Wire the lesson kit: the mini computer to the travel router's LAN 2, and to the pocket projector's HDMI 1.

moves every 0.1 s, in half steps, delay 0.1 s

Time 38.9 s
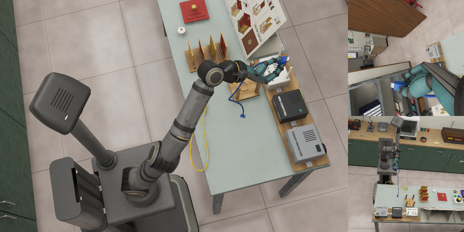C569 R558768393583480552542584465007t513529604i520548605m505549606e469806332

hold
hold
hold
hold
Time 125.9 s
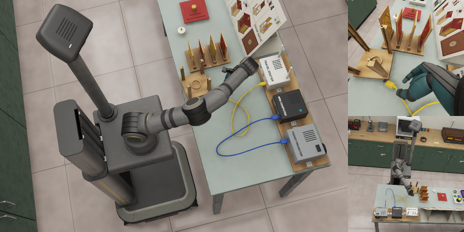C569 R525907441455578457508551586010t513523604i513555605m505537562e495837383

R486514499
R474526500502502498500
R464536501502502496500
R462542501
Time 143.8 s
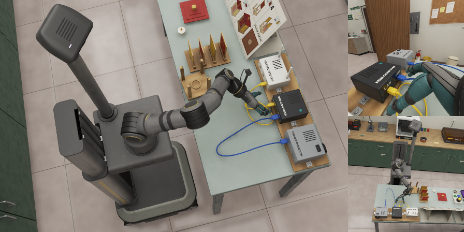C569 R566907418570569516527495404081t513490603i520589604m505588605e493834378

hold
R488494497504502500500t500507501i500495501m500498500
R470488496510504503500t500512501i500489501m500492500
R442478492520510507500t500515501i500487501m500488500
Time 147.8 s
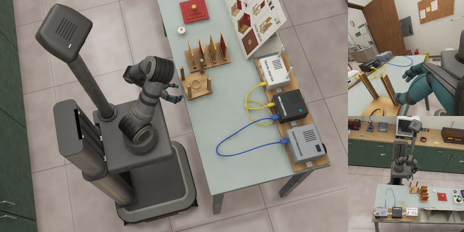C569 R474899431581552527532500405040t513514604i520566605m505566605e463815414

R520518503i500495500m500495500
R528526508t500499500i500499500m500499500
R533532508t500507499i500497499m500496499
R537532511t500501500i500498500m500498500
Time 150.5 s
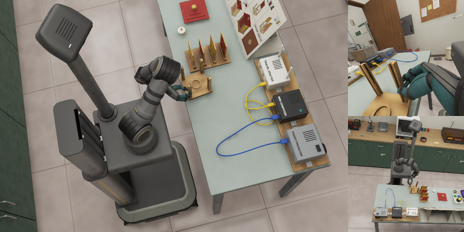C569 R484909435581552527532500405008t513528604i519549605m506549605e469822417

hold
R500498498
R500496498502500500500
R500494498504500498500
R502492498
R502490498504500498500
R500490498504500498500
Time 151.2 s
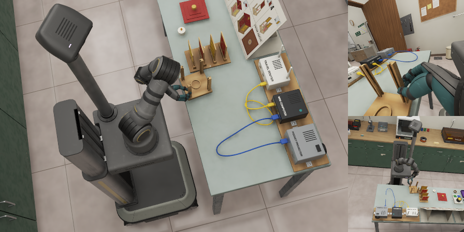C569 R484908435581552528532501405008t513528604i519549605m506549605e468821417

R500494498504500498500
R500496498
hold
hold
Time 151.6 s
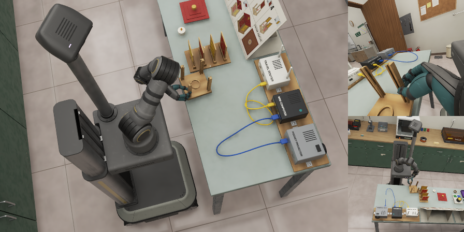C569 R484907435582550529532503405008t512528604i519549605m506549605e468820416

hold
R508498501
R514500501
R528500502
R538500503502502500500
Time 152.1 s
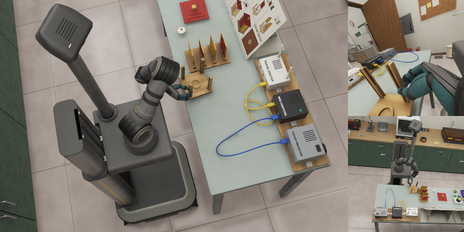C569 R485907435582550529532502405008t512528604i519549605m506549605e468820416

R550500504
R560500504
R568498507500502500500e520502479
R572498509
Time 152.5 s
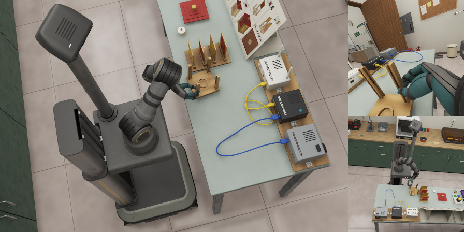C569 R495907436582550528531503405008t512528604i519548605m506549605e470819413

R574498509
R576498509502502498500
R578498509
R578498509500502500500
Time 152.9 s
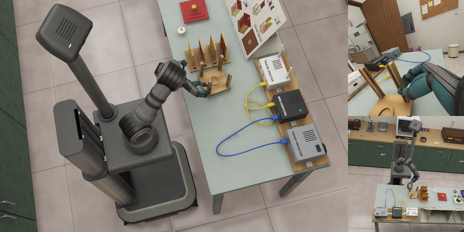C569 R508907438583550527529503404008t512528604i519548605m506549605e473820410

R576498509500502500500
R572498507
R566498505
R558498504
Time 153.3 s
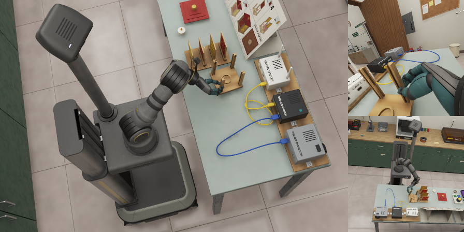C569 R520907440583550526528503404008t512528604i519548605m506549605e476821408

R548498501
R540500501
R528500498
R520500497500502500500
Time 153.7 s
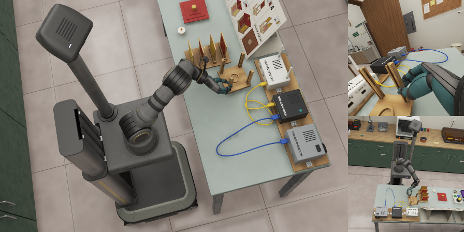C569 R530907441583550526528503404008t512528604i519548605m506549605e478823407

hold
hold
hold
hold
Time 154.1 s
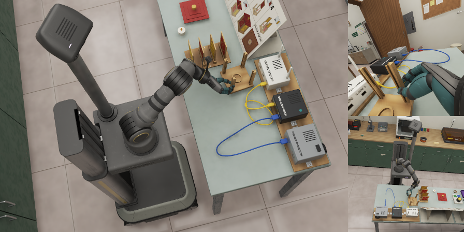C569 R532907441583550525527503404008t512528604i519548605m506549605e479823407

hold
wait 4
R504500496500502500500
R509500493500504502500t505526488i499488495m499487493
R513502489498506502500
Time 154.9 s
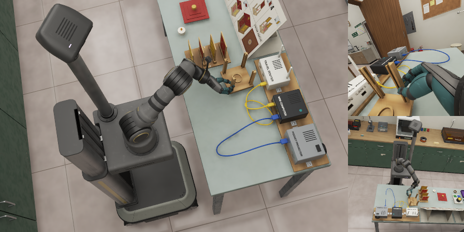C569 R532907441583550525527503404008t512528604i519548605m506549605e479823407

R513504489498506502500
R511506491496504502500
R506504494496504504500
R502502496m497485492
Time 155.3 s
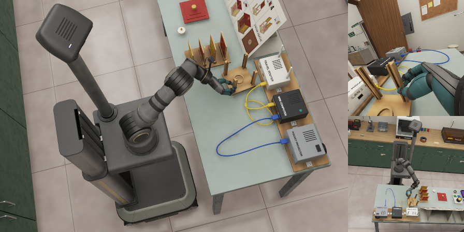C569 R534908439583551521524502403008t513528604i521548605m507549605e480824407

hold
R500500498498500500500
hold
hold
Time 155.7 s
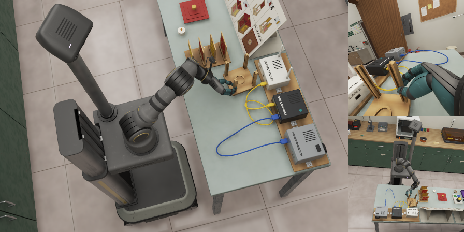C569 R534908439583552520523500403008t513528604i521548605m509549605e480825407

R502500498500502500500t505525489
R500500496500504500500
R500500494500506500500
R500500494500508500500
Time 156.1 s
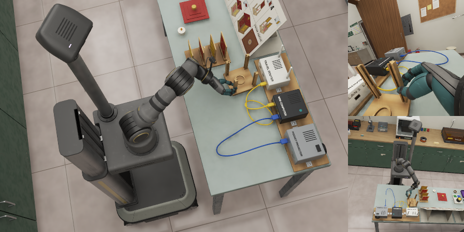C569 R534909439583552519522500403008t514528604i521548605m508549605e480825408

R500500494502510500500
hold
R500500496500504500500
hold
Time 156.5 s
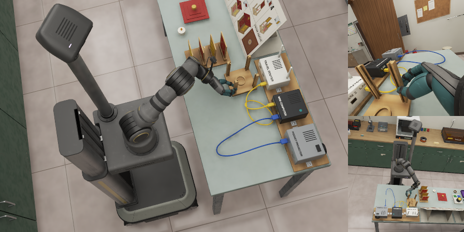C569 R534909438584552515517500401008t514528604i521548605m508549605e480826408

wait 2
Rt502514495i499494498m497492496
Rt499500500i500499500m500499500
Rt500499500i500501500m501501500
Rt500499500i499502500m501502500
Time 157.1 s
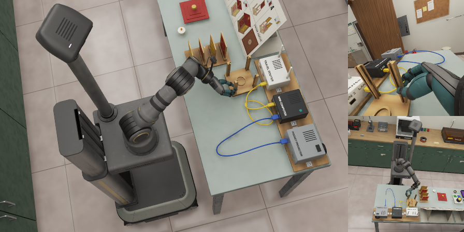C569 R534909438584553514517500401010t514527604i522549606m508549605e480826408

Rt501499500i500502500m500502500
Rt501498500i500503500m500503500
Rt500492500i500508500m499508500
Rt499494500m498507500
Ri499506500
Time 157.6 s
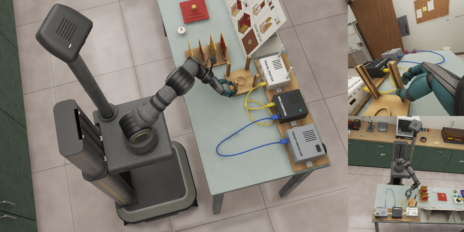C569 R534909438584552514516500401018t514523605i521554606m509554605e480826408

Rt499499500m498502500
Rt499500500
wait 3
R498496498
R494492498
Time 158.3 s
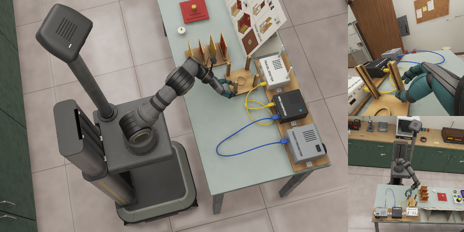C569 R534909438584552514516500401028t513519605i520560606m506559605e480826408

R484482495
R477472490
R467456484
R460444473
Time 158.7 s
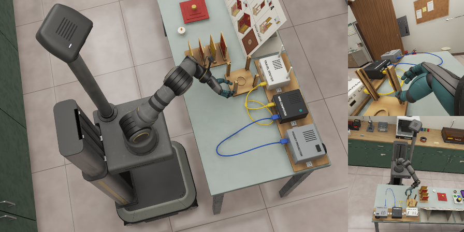C569 R531905437584552514517500401028t513519605i520560606m506559605e479824407

R457434457500498500500
R454430439500494500500e438424440
R455430423500488500500
R456432413500484500500
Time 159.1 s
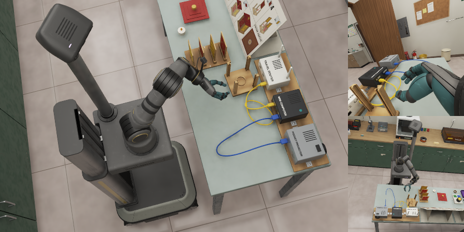C569 R524895430584552516518500402028t513519605i520560606m506559605e471812400

R462442417500484500500
R469456434500486500500
R481472459
R493486479
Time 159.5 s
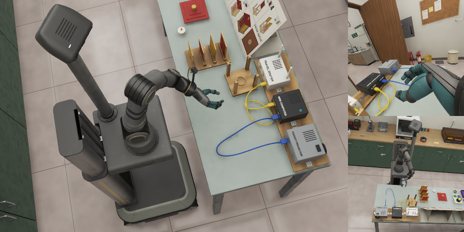C569 R516884415582552525529500404028t513519605i520560606m506559605e449799388

hold
hold
hold
hold
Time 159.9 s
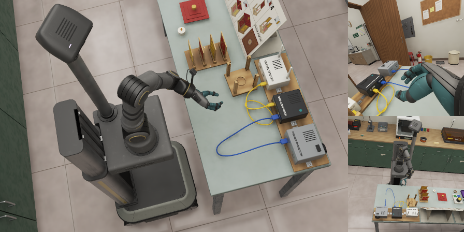C569 R516883414581552525529500404028t513519605i520560606m506559605e444798387

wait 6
R502498498
hold
hold
R502500500
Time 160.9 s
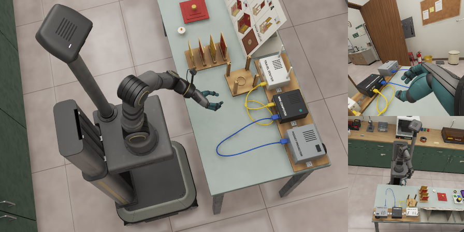C569 R516883414581552525529500404028t513519605i520560606m506559605e443798387

hold
hold
hold
hold
hold
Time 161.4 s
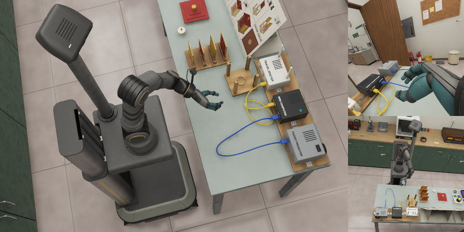C569 R516883414581552525529500404028t513519605i520560606m506559605e444798387

hold
hold
hold
hold
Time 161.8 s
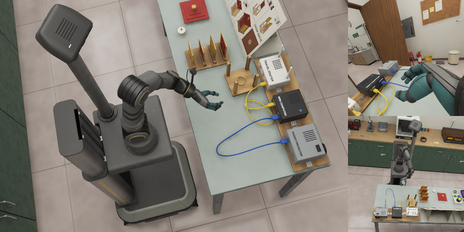C569 R516883414581552525529500404028t513519605i520560606m506559605e444798387

done
